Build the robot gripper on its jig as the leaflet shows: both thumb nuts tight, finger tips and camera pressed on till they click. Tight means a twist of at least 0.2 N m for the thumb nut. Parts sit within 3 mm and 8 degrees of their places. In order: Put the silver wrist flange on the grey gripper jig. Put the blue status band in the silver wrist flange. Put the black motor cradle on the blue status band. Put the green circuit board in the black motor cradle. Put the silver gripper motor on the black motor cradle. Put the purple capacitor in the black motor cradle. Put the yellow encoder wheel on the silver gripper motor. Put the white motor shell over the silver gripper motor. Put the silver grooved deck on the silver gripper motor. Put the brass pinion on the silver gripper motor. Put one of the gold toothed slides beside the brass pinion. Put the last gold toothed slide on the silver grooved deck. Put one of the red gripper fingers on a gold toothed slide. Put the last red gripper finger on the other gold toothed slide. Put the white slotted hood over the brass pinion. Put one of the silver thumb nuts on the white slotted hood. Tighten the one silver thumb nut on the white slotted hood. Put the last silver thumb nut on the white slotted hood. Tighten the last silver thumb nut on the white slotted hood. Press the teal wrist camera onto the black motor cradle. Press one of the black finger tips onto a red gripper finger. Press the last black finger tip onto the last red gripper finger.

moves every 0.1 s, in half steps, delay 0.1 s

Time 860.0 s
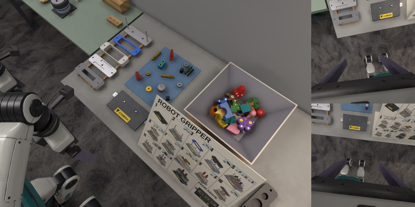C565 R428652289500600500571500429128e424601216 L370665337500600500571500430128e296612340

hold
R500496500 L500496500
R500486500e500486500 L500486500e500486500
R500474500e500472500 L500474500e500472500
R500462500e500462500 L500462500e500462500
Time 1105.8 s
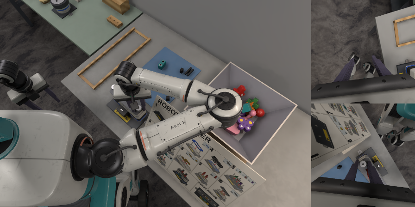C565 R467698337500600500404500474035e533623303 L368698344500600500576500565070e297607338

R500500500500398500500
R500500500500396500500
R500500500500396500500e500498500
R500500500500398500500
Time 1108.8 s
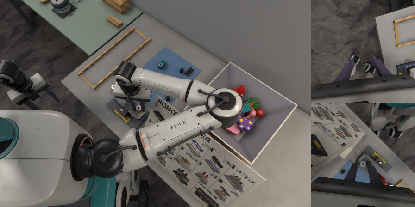C565 R467698337500600500401500516035e533623303 L368698344500600500576500565070e297607338

R500500500500412500500
R500500500500398500500
R500500500500398500500e500494500
R500500500500396500500
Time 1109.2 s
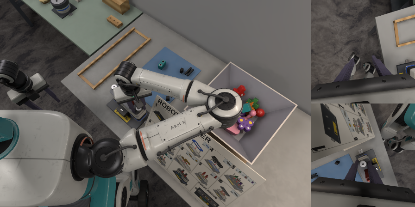C565 R467698337500600500410500455035e533623303 L368698344500600500576500565070e297607338

R500500500500396500500
R500500500500398500500
R500500500500398500500
R500500500500396500500e498496501
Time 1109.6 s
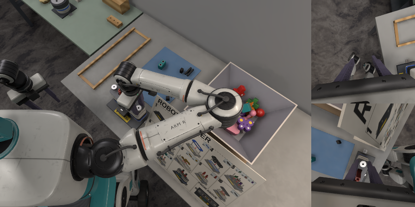C565 R467698337500600500469500405035e533623303 L368698344500600500576500565070e297607338

R500500500500404500482
R500498500500440500500
hold
hold
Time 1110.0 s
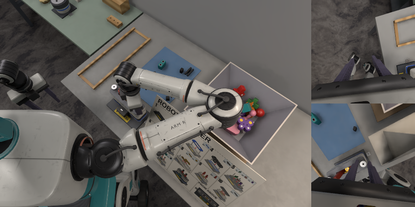C565 R467698337500600500524500403026e533623303 L368698344500600500576500565070e297607338

hold
hold
R500502500500508500500
R500502500500544500490
R500502500500582500500
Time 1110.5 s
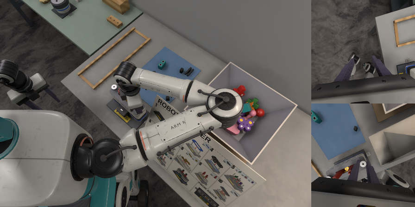C565 R467698337500600500517500402025e533623303 L368698344500600500576500565070e297607338

R500502500500600500500e502496499
R500502500500604500500
R500502500500604500500
R500502500500604500500
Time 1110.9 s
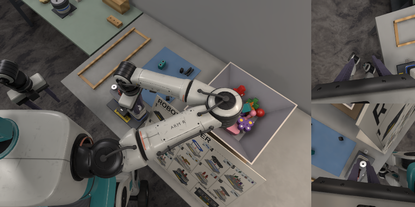C565 R467698337500600500454500411024e533623303 L368698344500600500576500565070e297607338

R500502500500604500500
R500502500500604500500e500496500
R500502500500604500500
R500502500500596500511
